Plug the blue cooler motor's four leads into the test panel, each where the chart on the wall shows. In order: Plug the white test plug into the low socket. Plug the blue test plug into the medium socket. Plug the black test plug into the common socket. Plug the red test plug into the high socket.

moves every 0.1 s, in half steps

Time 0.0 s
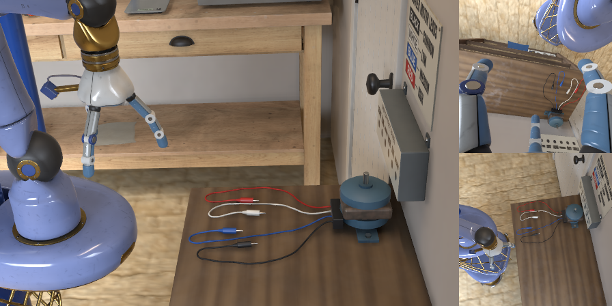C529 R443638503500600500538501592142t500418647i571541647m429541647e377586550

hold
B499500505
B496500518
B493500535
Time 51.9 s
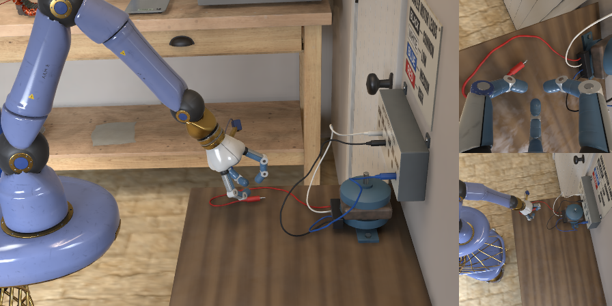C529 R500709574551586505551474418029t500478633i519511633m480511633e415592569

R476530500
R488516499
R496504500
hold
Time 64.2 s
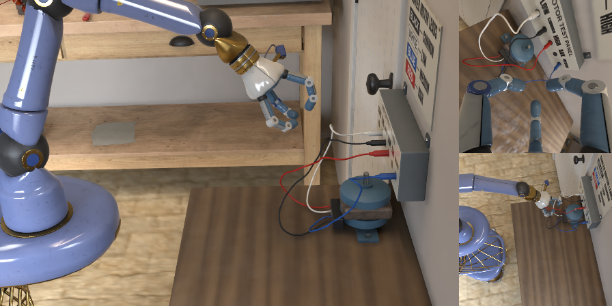C529 R528654553566574484526458413037t500474633i523513633m477513633e408590577

hold
R500500500
hold
hold
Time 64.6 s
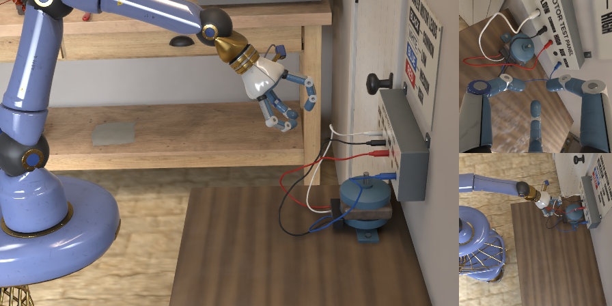C529 R528654553565574484526458413037t500474633i523513633m477513633e408590577

hold
hold
hold
hold
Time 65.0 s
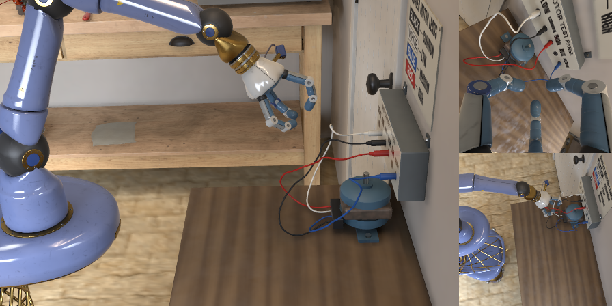C529 R528654553565574484526458413037t500474633i523513633m477513633e408590577

done
